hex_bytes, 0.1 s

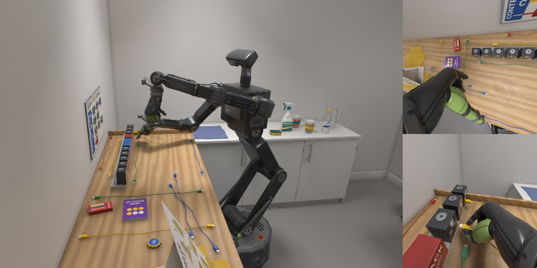R -417 727 1870, -59 81 2, -6 -6 100, 2, tips 18 34 125, 16 58 126, 7 45 63, -10 43 56, -22 42 51. L -212 456 1398, 31 87 38, 55 -49 68, 71, tips 15 12 123, 15 -105 124, 6 -44 75, -10 -40 67, -21 -39 60. Base. Camera 781, 1 35 94, 100 -3 0

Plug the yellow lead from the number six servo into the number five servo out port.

8137FB80D800800800FFF800800800800800800800800800800800800800800800800800800800800800429800800800800800800800800800800800800800800800800800800
